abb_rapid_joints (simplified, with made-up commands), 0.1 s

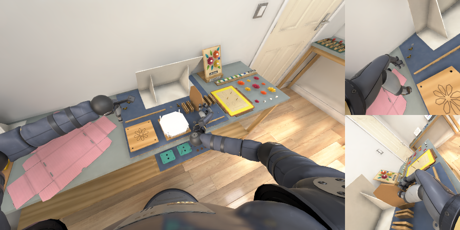R joints 32 32 -78 81 131 86 27, 601 -254 97, 99 11 0, 11 -99 0, 0, tips 15 39 124, 24 54 125, 6 54 125, -10 41 64, -21 39 58. L joints 59 47 -76 108 31 -78 79, 559 213 141, 0 0 -100, -96 -27 -1, 66, tips 15 -6 125, 24 -87 126, 7 -88 126, -10 -40 66, -21 -39 59. Torso joints 776. Base. Head -8 53. Camera 123 -10 679, 59 -8 -80, -13 -99 0
T_ROB_R: MoveAbsJ [32.0,32.3,-78.1,80.6,130.9,85.8,26.5], v10, fine, tool0;
T_ROB_R: g_MoveTo 0.0;
T_ROB_R: Set_thumb [15.1,39.1,124.0];
T_ROB_R: Set_index [24.0,53.7,125.4];
T_ROB_R: Set_middle [6.4,53.8,125.2];
T_ROB_R: Set_ring [-9.7,40.6,64.2];
T_ROB_R: Set_little [-21.0,39.2,57.9];
T_ROB_L: MoveAbsJ [59.2,47.2,-76.5,108.1,30.9,-78.4,79.0], v10, fine, tool0;
T_ROB_L: g_MoveTo 66.2;
T_ROB_L: Set_thumb [15.1,-6.2,124.6];
T_ROB_L: Set_index [23.7,-87.0,125.8];
T_ROB_L: Set_middle [6.7,-87.7,125.6];
T_ROB_L: Set_ring [-10.2,-39.9,65.9];
T_ROB_L: Set_little [-21.3,-39.1,59.4];
Set_torso [776.3];
Set_base [0.0,0.0,0.0];
Set_head [-7.7,53.3];

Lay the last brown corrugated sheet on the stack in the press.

T_ROB_R: MoveAbsJ [32.0,33.5,-77.6,83.4,131.1,86.5,25.0], v150, fine, tool0;
T_ROB_R: Set_thumb [16.8,52.1,119.2];
T_ROB_R: Set_index [22.0,45.7,122.4];
T_ROB_R: Set_middle [5.4,46.8,122.2];
T_ROB_R: Set_ring [-9.7,40.6,61.2];
T_ROB_R: Set_little [-20.4,39.2,56.0];
T_ROB_L: MoveAbsJ [59.2,47.2,-76.5,108.1,30.9,-78.5,79.0], v10, fine, tool0;
T_ROB_L: g_MoveTo 66.4;
T_ROB_L: Set_thumb [15.1,-6.1,124.7];
T_ROB_L: Set_index [23.7,-87.6,125.8];
T_ROB_L: Set_middle [6.6,-87.2,125.6];
T_ROB_L: Set_ring [-10.3,-39.8,65.9];
T_ROB_L: Set_little [-21.8,-39.2,58.7];
Set_head [-7.5,53.3];
